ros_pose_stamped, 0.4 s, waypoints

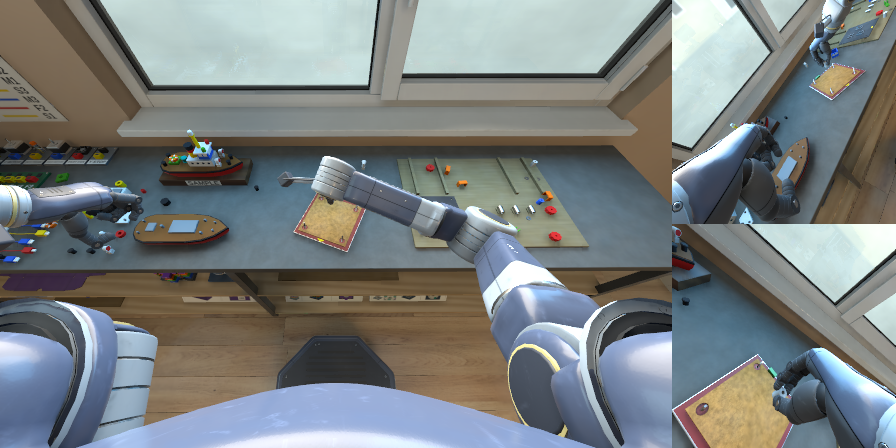R 527 15 105, 3 0 -100, 100 -5 3, 5, tips 15 37 124, 24 56 125, 6 58 125, -10 43 56, -22 42 51. L 344 420 232, 0 -1 -100, -88 48 0, 21, tips 17 -22 107, 17 -72 108, 6 -43 74, -10 -40 66, -21 -39 60. Base. Head 0 57. Camera 102 2 630, 54 0 -84, 0 -100 0
right_pose: {position: {x: 0.5268, y: 0.0149, z: 0.1053}, orientation: {x: 0.725, y: 0.689, z: 0.010, w: 0.011}}
right_gripper: {position: 0.0053}
right_thumb: {thumb_x: 0.0154, thumb_y: 0.0366, thumb_z: 0.1243}
right_index: {index_x: 0.0239, index_y: 0.0560, index_z: 0.1249}
right_middle: {middle_x: 0.0057, middle_y: 0.0577, middle_z: 0.1252}
right_ring: {ring_x: -0.0097, ring_y: 0.0426, ring_z: 0.0561}
right_little: {little_x: -0.0219, little_y: 0.0422, little_z: 0.0509}
left_pose: {position: {x: 0.3445, y: 0.4204, z: 0.2315}, orientation: {x: 0.508, y: -0.861, z: 0.004, w: 0.002}}
left_gripper: {position: 0.0205}
left_thumb: {thumb_x: 0.0170, thumb_y: -0.0222, thumb_z: 0.1066}
left_index: {index_x: 0.0167, index_y: -0.0720, index_z: 0.1075}
left_middle: {middle_x: 0.0061, middle_y: -0.0434, middle_z: 0.0742}
left_ring: {ring_x: -0.0097, ring_y: -0.0402, ring_z: 0.0663}
left_little: {little_x: -0.0214, little_y: -0.0391, little_z: 0.0597}
base: {forward: 0.0000, left: 0.0000, turn_left: 0.000}
head: {pan: 0.000, tilt: 1.000}

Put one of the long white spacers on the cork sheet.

right_pose: {position: {x: 0.4880, y: 0.0906, z: 0.0888}, orientation: {x: 0.724, y: 0.690, z: 0.011, w: 0.010}}
right_gripper: {position: 0.0000}
right_thumb: {thumb_x: 0.0146, thumb_y: 0.0474, thumb_z: 0.1206}
right_index: {index_x: 0.0232, index_y: 0.0518, index_z: 0.1228}
right_middle: {middle_x: 0.0055, middle_y: 0.0512, middle_z: 0.1223}
right_ring: {ring_x: -0.0098, ring_y: 0.0424, ring_z: 0.0560}
right_little: {little_x: -0.0213, little_y: 0.0413, little_z: 0.0516}
left_pose: {position: {x: 0.3441, y: 0.4201, z: 0.2316}, orientation: {x: 0.509, y: -0.861, z: 0.004, w: 0.003}}
left_gripper: {position: 0.0206}
left_thumb: {thumb_x: 0.0173, thumb_y: -0.0225, thumb_z: 0.1067}
left_index: {index_x: 0.0167, index_y: -0.0721, index_z: 0.1076}
left_middle: {middle_x: 0.0061, middle_y: -0.0432, middle_z: 0.0747}
left_ring: {ring_x: -0.0098, ring_y: -0.0405, ring_z: 0.0667}
left_little: {little_x: -0.0209, little_y: -0.0393, little_z: 0.0583}
base: {forward: 0.0000, left: 0.0003, turn_left: 0.000}
